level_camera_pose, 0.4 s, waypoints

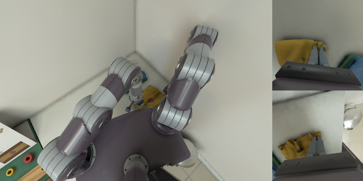R 226 831 334, 0 100 0, 64 0 -77, 4. L 2 841 285, 1 100 1, -71 0 71, 8. Base. Camera 873, 0 90 43, 100 0 0
R556708334500600500564500423004 L500710321501600501429500571008 B500500500

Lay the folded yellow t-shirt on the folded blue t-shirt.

R558709332500600500564500423006 L500710321501600501429500571007
